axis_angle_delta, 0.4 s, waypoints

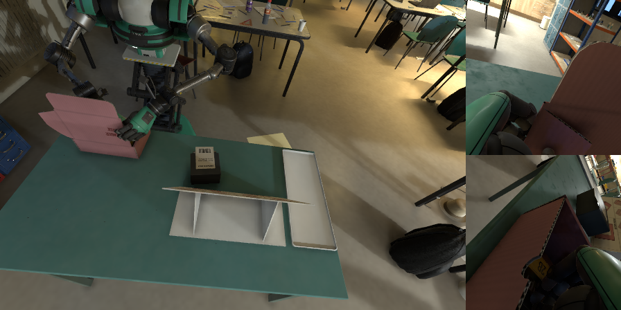R 555 15 810, 38 1 -92, 0 100 2, 0, tips 14 43 123, 22 52 124, 4 51 125, -12 51 122, -28 53 109. L 629 84 951, 8 -84 -53, -100 -9 0, 10, tips 15 -40 120, 21 -63 123, 4 -65 124, -12 -67 122, -27 -69 110. Base. Camera 1165 471 1557, -62 6 -78, -7 99 13

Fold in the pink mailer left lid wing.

right position: 0.1 -0.2 -0.7; rotation: -0.86 0.49 -0.14 0.7; thumb: 0.0 0.2 -0.1; index: 0.0 0.1 0.1; middle: 0.0 0.0 0.0; ring: 0.0 0.0 0.0; little: 0.0 0.0 0.0
left position: 0.6 -1.0 -0.1; gripper: 0.0; thumb: 0.3 -1.3 -0.4; index: 0.0 1.3 -0.3; middle: 0.0 0.7 -0.1; ring: 0.0 0.6 0.0; little: 0.0 0.6 0.0
base: 0.0 0.0 0.0
